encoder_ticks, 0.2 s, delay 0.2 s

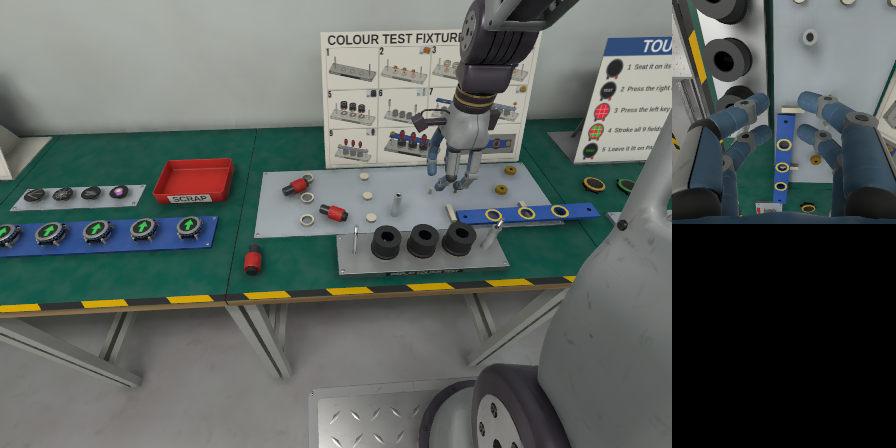R joints 7 17 121 -1 41 -9, 730 -59 146, 0 -1 -100, 100 4 0, 26, tips 18 -21 147, 18 21 147, -18 21 146, -18 -21 146. Torso joints 384. Base. Head -4 51. Camera 298 185 546, 63 -4 -78, -7 -100 0
2133,2245,3429,2041,2520,1941,26,18,-21,147,18,21,147,-18,21,146,-18,-21,146,384,0,0,2048,2005,2626

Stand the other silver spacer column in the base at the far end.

2059,2328,3381,2050,2482,1913,26,18,-21,147,18,21,147,-18,21,146,-18,-21,146,384,0,0,2048,2005,2626
